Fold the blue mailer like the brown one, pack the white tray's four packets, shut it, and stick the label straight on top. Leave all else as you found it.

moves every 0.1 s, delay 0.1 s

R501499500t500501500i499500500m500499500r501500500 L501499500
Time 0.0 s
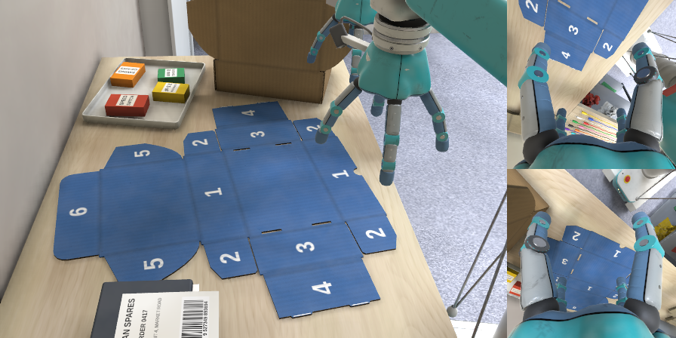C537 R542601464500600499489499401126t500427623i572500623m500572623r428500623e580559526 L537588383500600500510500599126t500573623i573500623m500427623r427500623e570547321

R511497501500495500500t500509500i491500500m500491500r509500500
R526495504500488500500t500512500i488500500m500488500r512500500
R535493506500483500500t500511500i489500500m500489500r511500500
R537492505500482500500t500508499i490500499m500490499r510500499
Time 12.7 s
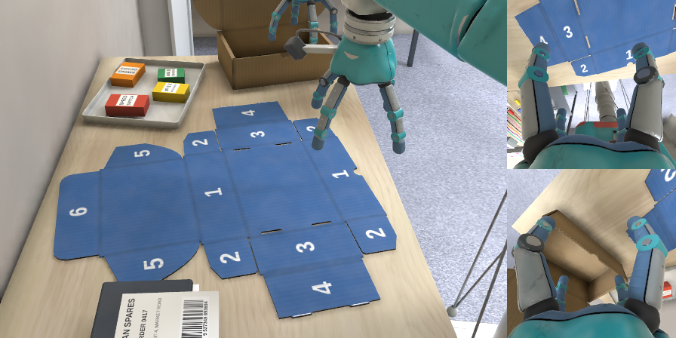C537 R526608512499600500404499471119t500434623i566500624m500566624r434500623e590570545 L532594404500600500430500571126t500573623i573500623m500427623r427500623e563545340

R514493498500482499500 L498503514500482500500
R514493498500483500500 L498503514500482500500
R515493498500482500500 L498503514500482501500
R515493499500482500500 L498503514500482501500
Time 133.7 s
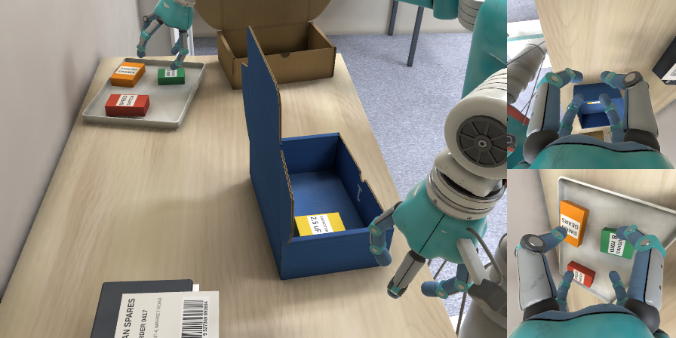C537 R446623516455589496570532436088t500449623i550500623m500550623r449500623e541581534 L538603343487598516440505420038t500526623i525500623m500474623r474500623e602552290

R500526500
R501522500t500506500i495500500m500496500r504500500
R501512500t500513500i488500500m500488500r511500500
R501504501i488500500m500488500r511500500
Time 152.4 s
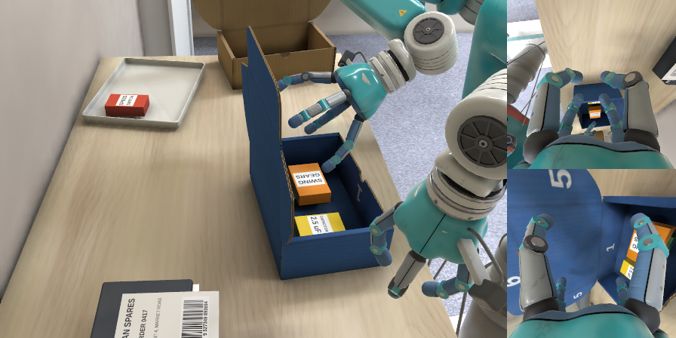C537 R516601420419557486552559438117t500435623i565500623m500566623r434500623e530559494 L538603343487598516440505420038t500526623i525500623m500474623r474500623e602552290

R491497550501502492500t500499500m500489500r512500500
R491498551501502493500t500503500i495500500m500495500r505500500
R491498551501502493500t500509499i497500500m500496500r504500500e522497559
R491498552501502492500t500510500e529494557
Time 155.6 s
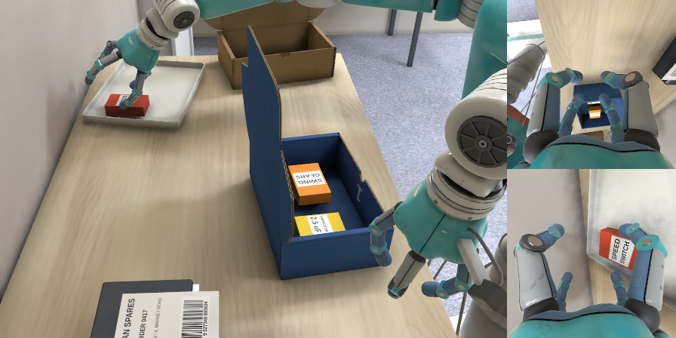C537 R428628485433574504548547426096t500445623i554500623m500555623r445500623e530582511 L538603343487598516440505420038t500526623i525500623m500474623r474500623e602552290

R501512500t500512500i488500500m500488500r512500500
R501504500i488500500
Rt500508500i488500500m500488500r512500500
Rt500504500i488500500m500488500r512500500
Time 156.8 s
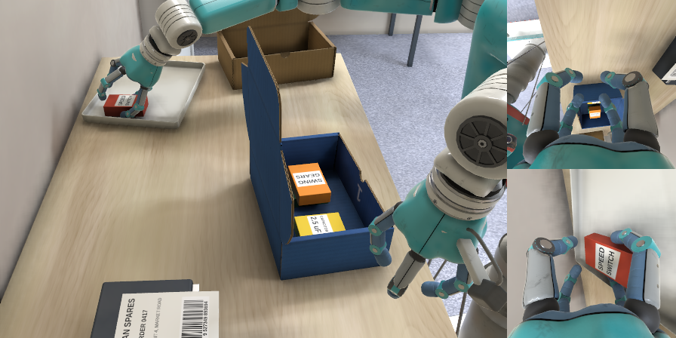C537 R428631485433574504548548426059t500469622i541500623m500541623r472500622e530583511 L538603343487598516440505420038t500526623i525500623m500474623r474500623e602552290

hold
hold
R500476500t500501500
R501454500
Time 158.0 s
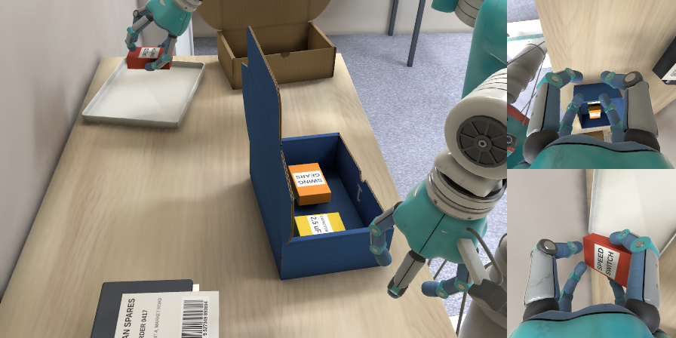C537 R450603480433574500553548430052t500475620i541500623m500540623r481500619e540565529 L538603343487598516440505420038t500526623i525500623m500474623r474500623e602552290

R552498491500495500500
R552498490500496499500
R552497490500496499500
R552498490500495499500
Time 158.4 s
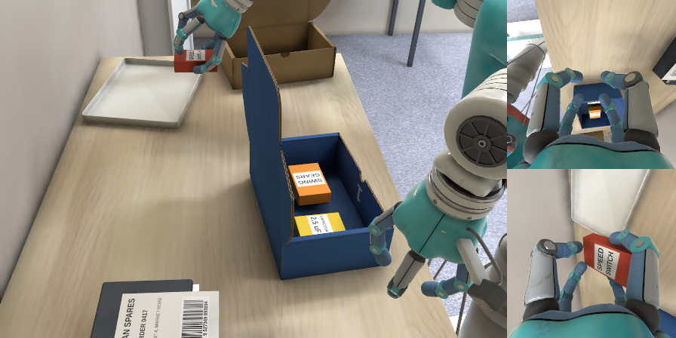C537 R472603476433574496557548434052t500475620i541500623m500540623r481500619e548562539 L538603343487598516440505420038t500526623i525500623m500474623r474500623e602552290

R552498490499495500500
R551498489499496500500
R548498486500496499500
R543498482500496499500
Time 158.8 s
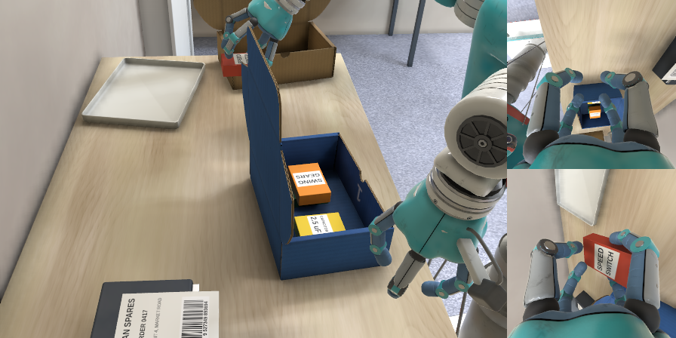C537 R494603471433574491561548437052t500475620i541500623m500540623r481500619e554560544 L538603343487598516440505420038t500526623i525500623m500474623r474500623e602552290

R537499477500497500500e494493492
R532499472500497500500
R526500466
R521500462
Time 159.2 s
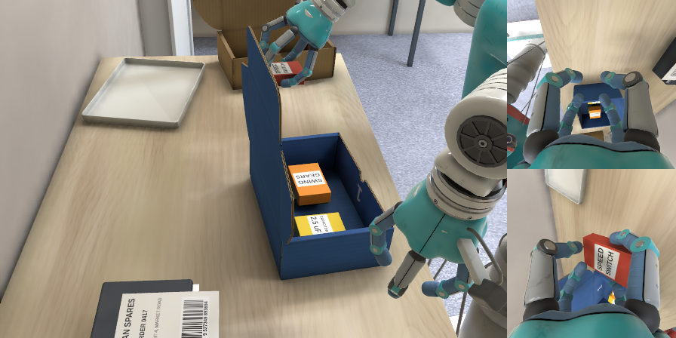C537 R508603459434574489564548440052t500475620i541500623m500540623r481500619e548558537 L538603343487598516440505420038t500526623i525500623m500474623r474500623e602552290

R515500457500499500500
R511501452
R509502450
R508501449
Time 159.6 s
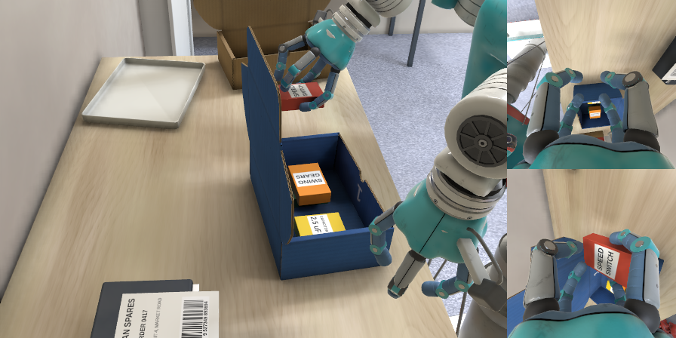C537 R514604439434574488564548441052t500475620i541500623m500540623r481500619e535559516 L538603343487598516440505420038t500526623i525500623m500474623r474500623e602552290

R507501449e485497443
R507501449e490498443
R508501449
R508501449
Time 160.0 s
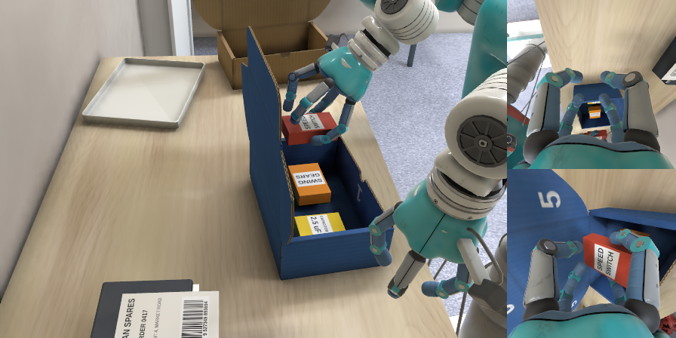C537 R517605416434574489564548440052t500475620i541500623m500540623r481500619e530558491 L538603343487598516440505420038t500526623i525500623m500474623r474500623e602552290

R507503450
R507505453
R505513464
R502522475
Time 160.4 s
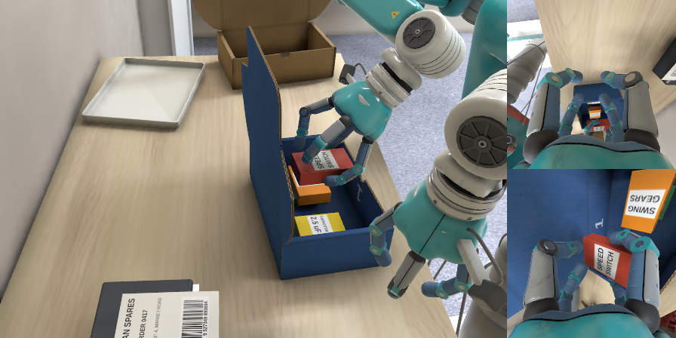C537 R519609396434574489564548440052t500475620i541500623m500540623r481500619e531561471 L538603343487598516440505420038t500526623i525500623m500474623r474500623e602552290

R499531486
R498536494
R499529499
R501518500t500499500m500486497
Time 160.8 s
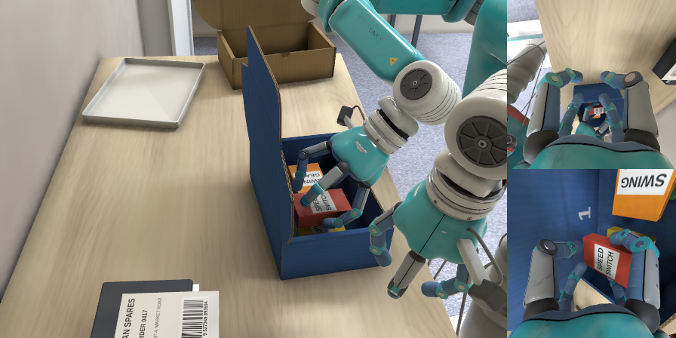C537 R518623392434574488565548440052t500475620i541500623m500540623r481500619e531570466 L538603343487598516440505420038t500526623i525500623m500474623r474500623e602552290

Rt500494502i491500499m500491499r493500503
Rt500484503i501500500m500501500r480500504
R501497500t500478502i508500500m500508500r471500504
Rt500482501i509500500m500509500r476500502
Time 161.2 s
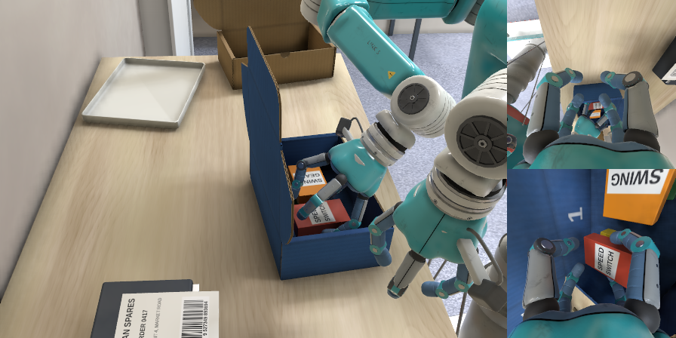C537 R519625392434574488565548440069t500461623i543500623m500543623r466500623e531571466 L538603343487598516440505420038t500526623i525500623m500474623r474500623e602552290

Ri508500500m500508500
Ri504500500m500504500
Ri501500500m500501500r497500500
hold
R501495501i499500500 L500498501500501500500
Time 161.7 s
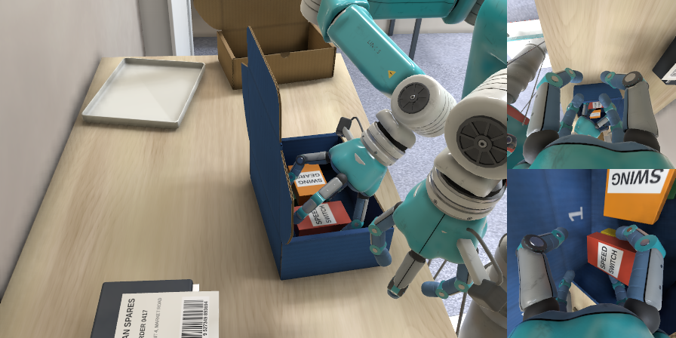C537 R519625392434574488565548440086t500451623i550500623m500550623r451500623e531571466 L538603343487598516440505420038t500526623i525500623m500474623r474500623e602552290

R502477502 L496493501499508501500
R503459505t500504500i496500500m500496500r504500500e502474507 L492489501499515502500e496500502
R503457513500500498500t500512500i488500500m500488500r512500500 L491487502499518502500
R501463523501500496500i488500500m500488500 L490486502498519502500
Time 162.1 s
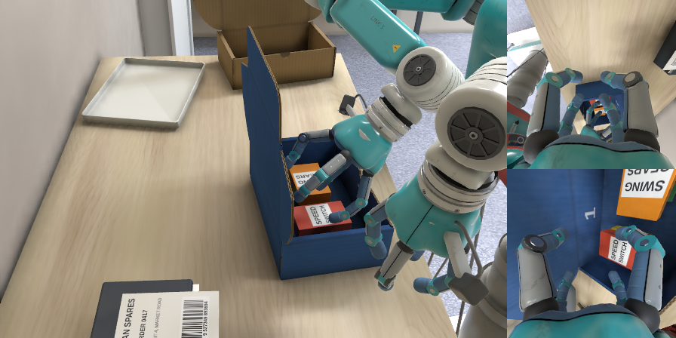C537 R519612395435575488565547441078t500455623i546500623m500546623r454500623e531563470 L535600343488598517426503433038t500526623i525500623m500474623r474500623e599552291

R497472534501500493500t500512500i488500500m500488500r512500500 L489486502498519502500
R495478542502500491500t500501500i498500500m500498500r503500500 L490487502499519502500
R495481546502500491500t500505499i492500499m500492499r508500498 L490487502499518502500
R495482547502500491500t500504500i495500500m500495500r505500500 L490487502499518503500
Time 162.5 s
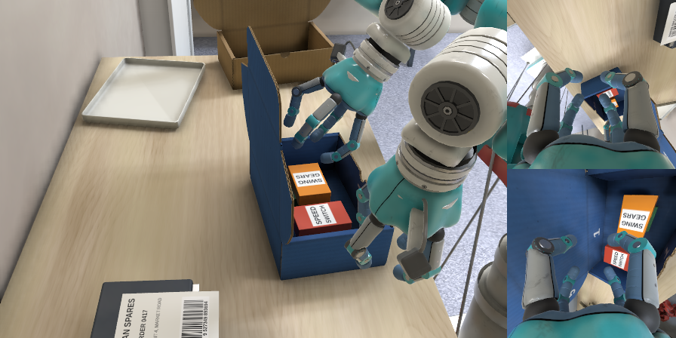C537 R517601414446583490571539442057t500465623i535500623m500535623r466500623e530558488 L530593344491598518409499459038t500526623i525500623m500474623r474500623e595552294

R495482547502500490500r504500500 L490487502499518503500
R495482546502500490500t500502500i497500500m500497500r503500500 L490487501498518502500
R494482546502501490500t500507499i490500498m500490498r510500498 L489486501498519502500
R494482545502501490500t500501500i499500500m500499500r500500501 L489486502499519503500
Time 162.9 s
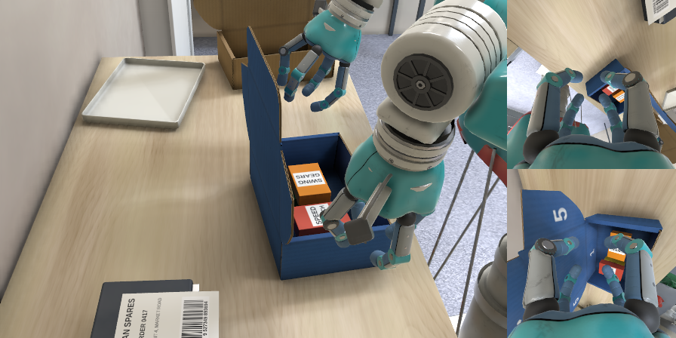C537 R515594435459591492576530442044t500471623i528500622m500529622r472500622e534556509 L525588345493598519401495487038t500526623i525500623m500474623r474500623e590551298

R492481540501500490500t500499500r498500500 L490487502499518503500
R488480535500500489500t500502501i498500501m500498501r501500501 L490487501498518502500
R481478531499499487500t500503500i497500500m500496500r505500499e510496519 L490486501498519502500
R475476526498499486500t500507498i491500497m500491497r511500497 L490487502499519503500
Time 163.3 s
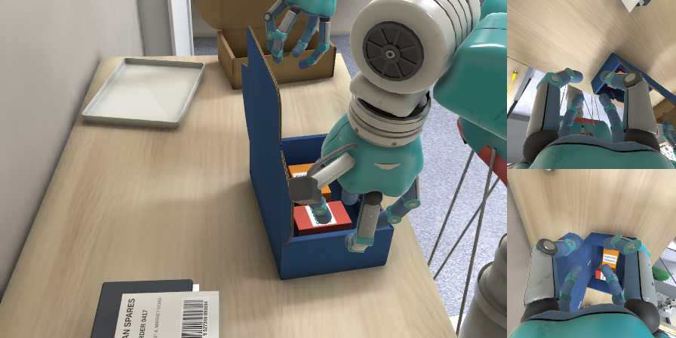C537 R510586448474596491580517443043t500472623i528500623m500528623r472500623e539555521 L521583345495598518401493512038t500526623i525500623m500474623r474500623e585551303

R470474519497499485500t500501500i499500500m500499500r501500500 L490488502499517503500
R467475511496499484500t500504499i494500499m500495499r505500499 L490489502499516502500
R470480502496499486500t500499501i502500502m500502502r497500502 L491490504499515502500
R477486492496499489500t500502499i497500499m500496499r504500499 L492490505499515502500
